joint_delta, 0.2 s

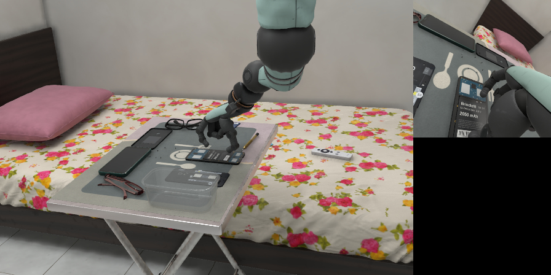R joints -2 -1 73 -43 -39 -19, 353 176 28, 1 4 -100, 52 85 4, 36, tips 15 11 115, 24 81 116, 5 44 75, -11 40 66, -27 38 60. Torso joints 278. Base. Camera -760 -7 521, 91 17 -38, 16 -98 -6

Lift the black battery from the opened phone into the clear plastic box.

R415446562684535576492t500502500i500498500m500500499r500500499l500500498
